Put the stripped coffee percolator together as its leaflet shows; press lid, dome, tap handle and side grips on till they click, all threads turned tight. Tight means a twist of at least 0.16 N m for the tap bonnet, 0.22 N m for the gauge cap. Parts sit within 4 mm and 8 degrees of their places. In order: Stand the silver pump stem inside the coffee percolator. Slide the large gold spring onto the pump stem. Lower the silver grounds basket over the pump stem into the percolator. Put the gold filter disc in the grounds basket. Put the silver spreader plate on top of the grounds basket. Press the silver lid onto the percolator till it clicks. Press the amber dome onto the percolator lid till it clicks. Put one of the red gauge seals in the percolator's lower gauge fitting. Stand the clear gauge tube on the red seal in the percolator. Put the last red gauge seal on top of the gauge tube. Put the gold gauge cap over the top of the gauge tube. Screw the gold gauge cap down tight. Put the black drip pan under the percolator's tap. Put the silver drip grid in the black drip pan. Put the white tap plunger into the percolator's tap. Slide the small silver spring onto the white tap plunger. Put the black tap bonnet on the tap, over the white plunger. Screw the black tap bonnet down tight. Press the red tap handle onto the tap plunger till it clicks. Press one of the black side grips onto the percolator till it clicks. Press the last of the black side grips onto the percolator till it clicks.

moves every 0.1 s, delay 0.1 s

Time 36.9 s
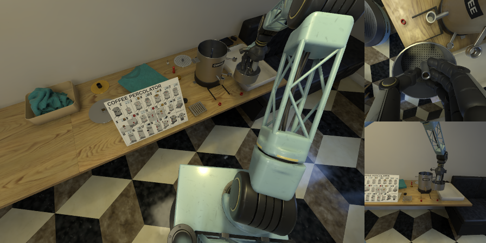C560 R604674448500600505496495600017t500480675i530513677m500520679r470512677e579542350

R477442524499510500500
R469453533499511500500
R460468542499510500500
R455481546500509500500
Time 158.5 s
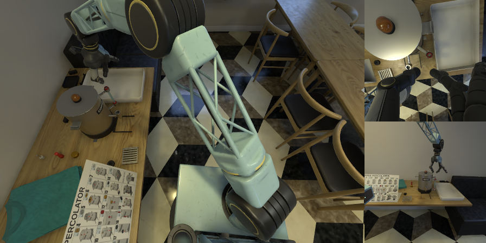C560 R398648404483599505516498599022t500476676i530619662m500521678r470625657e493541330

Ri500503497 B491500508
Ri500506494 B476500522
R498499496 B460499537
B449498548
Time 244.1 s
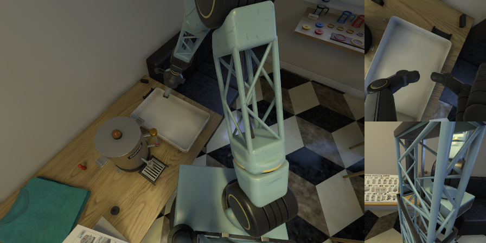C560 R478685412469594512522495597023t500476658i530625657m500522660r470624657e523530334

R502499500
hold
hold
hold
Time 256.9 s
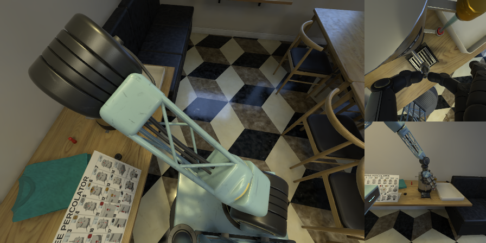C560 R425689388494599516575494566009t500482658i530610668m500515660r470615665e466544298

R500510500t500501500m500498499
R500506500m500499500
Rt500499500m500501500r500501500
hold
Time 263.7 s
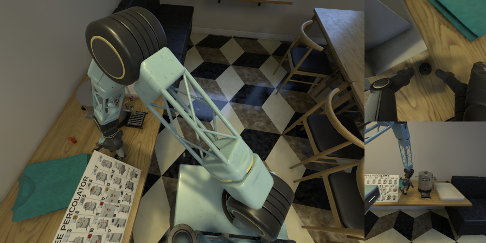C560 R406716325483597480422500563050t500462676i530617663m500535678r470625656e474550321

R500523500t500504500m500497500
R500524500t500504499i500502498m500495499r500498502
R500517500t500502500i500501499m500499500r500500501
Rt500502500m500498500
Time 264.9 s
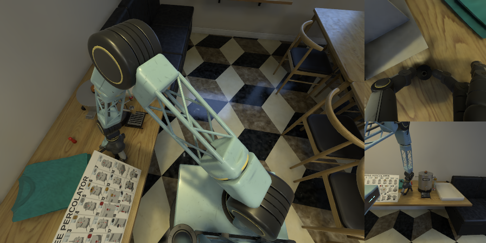C560 R406725325484597480422501563037t500466675i530611668m500527677r470609670e471557324

Ri500496502
Ri500495503
Ri500494503r500503498
hold
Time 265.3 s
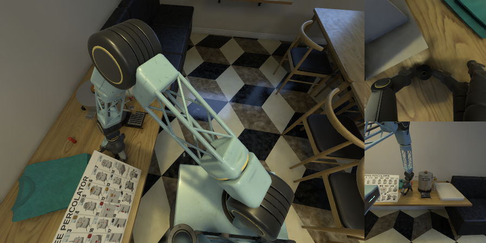C560 R406725325484597480422501563037t500466675i530605671m500527677r470609670e471557324

Ri500496502
hold
hold
R500488501
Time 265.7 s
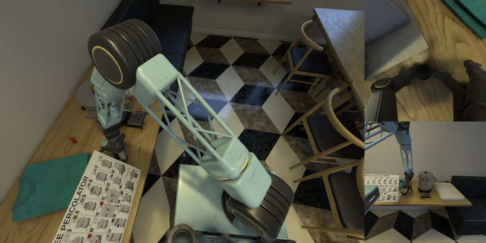C560 R406725325484597480422501563037t500466675i530600674m500527677r470611668e471557324

R501473503500502501500
R505461513500511501500m500496500
R511459523500521500500
R513461530500528500500m500495499
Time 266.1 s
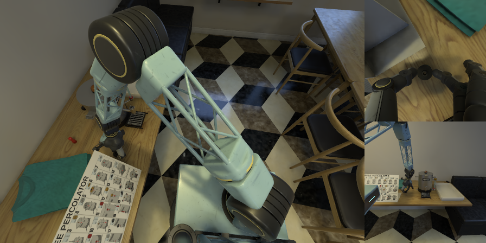C560 R407714328481597482429500571036t500468675i530600674m500528677r470611668e475550322

R514464530500530500500t500504500m500494499
R513466530500532499500
R513467530500533499500
R512469529500533499500t500505499m500493498
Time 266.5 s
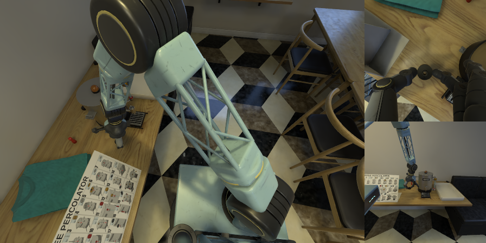C560 R413699340476597491466500594036t500468676i530600674m500528678r470611668e484537316

R514470531501533500500e504480471
R514472534501532500500
R515474537501530499500
R518479545500524499500
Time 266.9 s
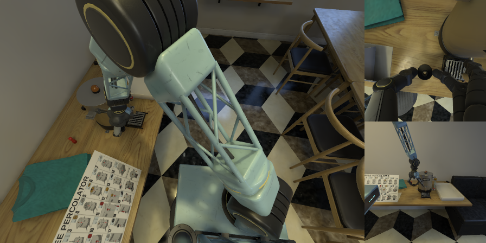C560 R418688354474596503511500599035t500468676i530600674m500527677r470611668e487529306

R521483552500517500500
R524488558500509500500
R524492558i500501499m500494498
R519500545t500503499i500504498m500496499r500502498
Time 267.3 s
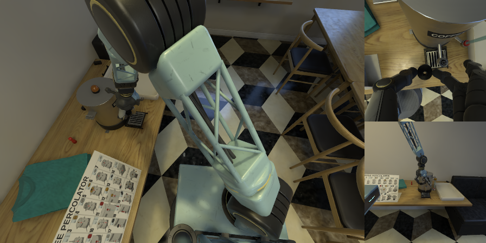C560 R426682372475597508532501595035t500468676i530600674m500527677r470611668e489528306

R512507530501500500500i500507496r500504497
R506507514i500507496
Ri500506496r500506496
hold
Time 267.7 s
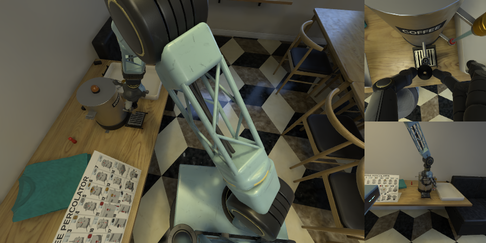C560 R432683387475597508532500595036t500468676i530606670m500528678r470612668e491531315

hold
hold
hold
R493500502t500503500i500501500r500501499
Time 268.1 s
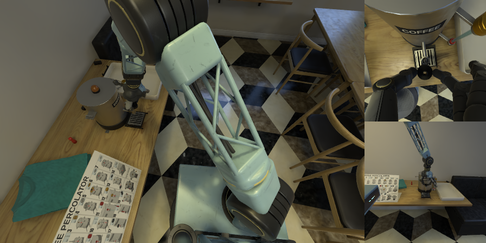C560 R432683386475597508532500595036t500468676i530609668m500528678r470615665e491531315

R486500505500500499500
R483501506
R486501505r500498501
R493503503
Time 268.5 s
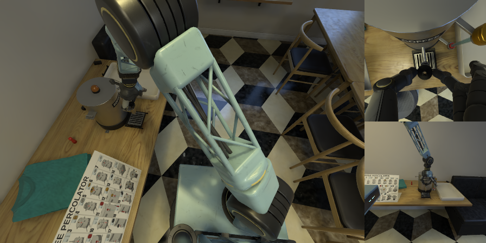C560 R427683388476597508532500595036t500468676i530610668m500528678r470616664e488533315

R498507501r500497502
R500510500r500496502
R500512500
R500514500
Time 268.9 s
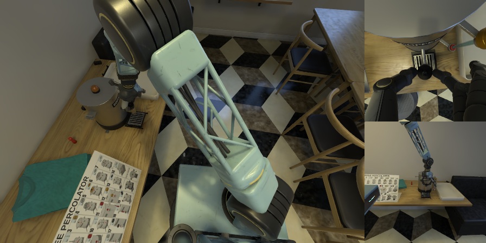C560 R425686389476597508532500595036t500468676i530610668m500528678r470611667e486535316

R500516499500501500500
R500510499500508500500
R500503499500514500500e487503487
R500500499500511500500
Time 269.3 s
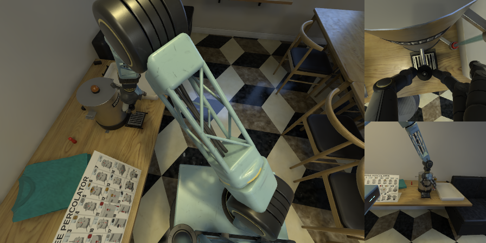C560 R425691389477597510539500592036t500468676i530610668m500527677r470610668e484538317

hold
R501501500500501500500t500503499m500494499r500500501
Ri500499500m500496499r500499501
Rt500502499r500499501
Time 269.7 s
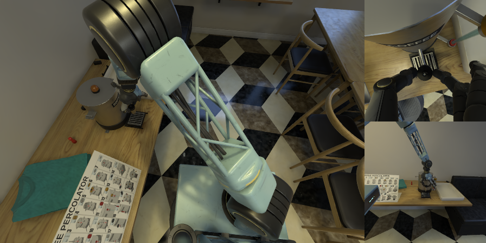C560 R425691389477597511545500589035t500469676i530610668m500528677r470611668e481538315

R501500500t500501500i500501500m500499500r500499500
Rt500499500i500501500m500501500r500501499
Rr500501499
Rt500499500m500501500
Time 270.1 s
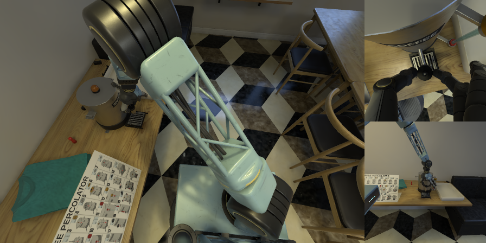C560 R425691389477597511545500589037t500468676i530610668m500529678r470610668e482538315

Rt500498500m500501500
Rt500496500m500503500
R500500500t500495500m500503500
Rt500497500i500505496r500505497
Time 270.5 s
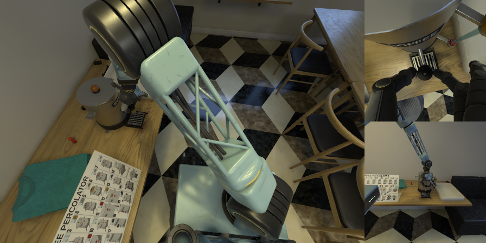C560 R425691389477597511545500589042t500466676i530610669m500531678r470610668e482538315

Ri500510493m500502500r500509494
R500500500501499501500i500512491r500510493
R501504499504497504500i500509493r500509493
R503507498507495507500i500505496r500506495e522493516
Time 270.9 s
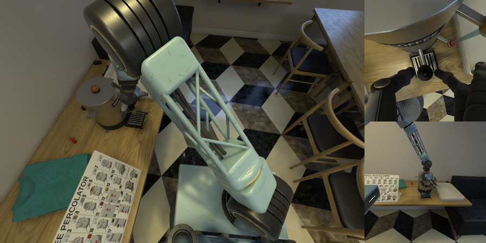C560 R425691389477597512545500589046t500464676i530619662m500533678r470618663e482538315

R511505495505496506500i500503497e524491515
R519501494r500502498
R521499503i500502498
R517500515500500500500r500501499
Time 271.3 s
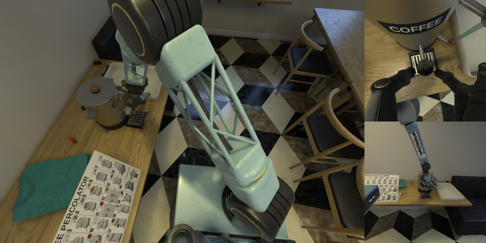C560 R430693387470594517540497591046t500464676i530623658m500533678r470624658e490535320

R502500513
R487500503
R477499504t500503499
R474500510
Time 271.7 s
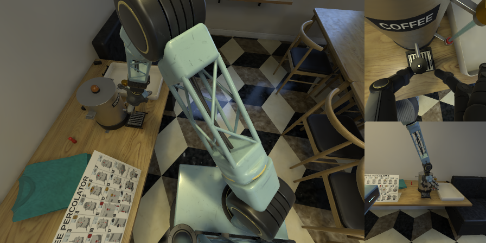C560 R430693390470594516540497592049t500460676i530624657m500533678r470624657e491536322

R479501517t500506499
R484500516t500507499
R484500493t500508499
R484500468t500508499
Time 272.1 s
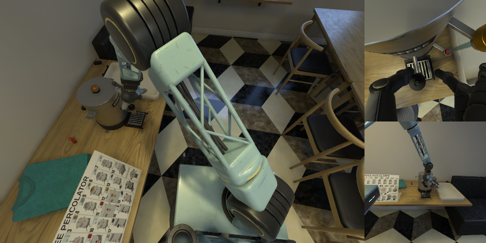C560 R422693395470594516540497592049t500461676i530624657m500533678r470624657e485540321

R495499468t500503500
R511500487t500499500
R523501498m500498500
R525500492t500497500m500495499
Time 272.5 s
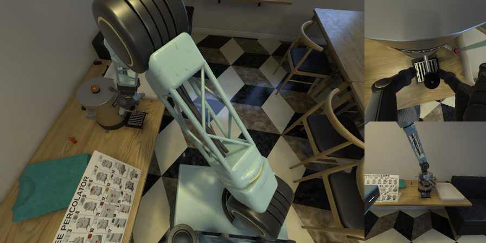C560 R422693386470594517540496591048t500466676i530624657m500538679r470624657e484537317

R519499484m500494499
R515501485
R517500509m500491498
R519499532m500491498
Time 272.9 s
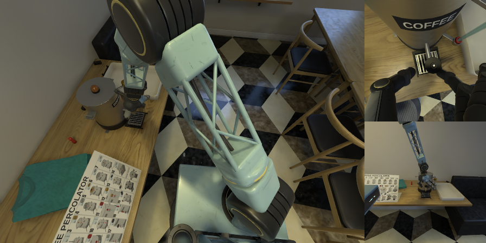C560 R428693382470594517540496591051t500464676i530624657m500538679r470624657e490534318

R507500530m500496499
R489501512m500501501
R476499503t500502500m500503501
R474500510
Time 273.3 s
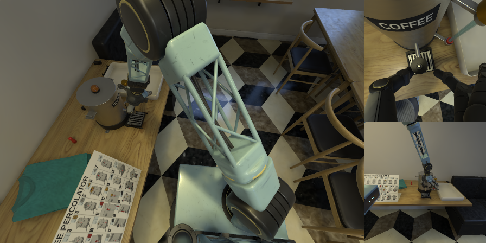C560 R429693390470594516540497592048t500461676i530625657m500532678r470624657e492536323

R480501517t500505500
R485500516t500506500
R484500492t500507499
R484500468t500507499
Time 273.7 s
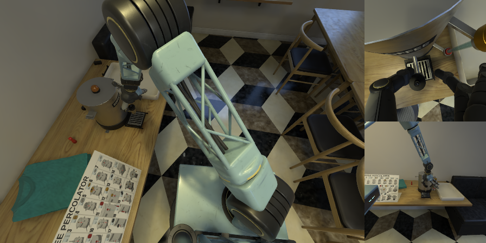C560 R422693395470594516540497591048t500462676i530625657m500533678r470624657e486540322

R495499468t500503499
R511499487t500499500
R522501497
R525501492m500495499
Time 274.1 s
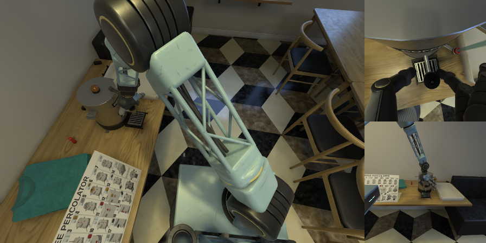C560 R421694386470594517540496591049t500466676i530625657m500538679r470624657e485538317

R520500485m500494499
R515500486m500492498
R517500508m500490498e510498506
R519499531m500490498e510505516
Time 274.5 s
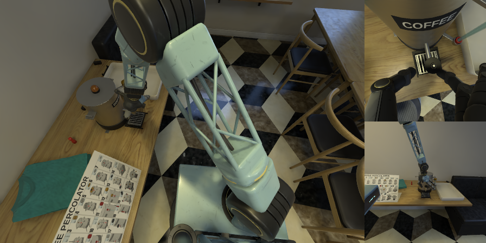C560 R429693382470594517540497591049t500465676i530625657m500537678r470624657e491534319

R508501530m500496499e501508513
R489500512m500502501e490507501
R476499504
R474500510m500503501
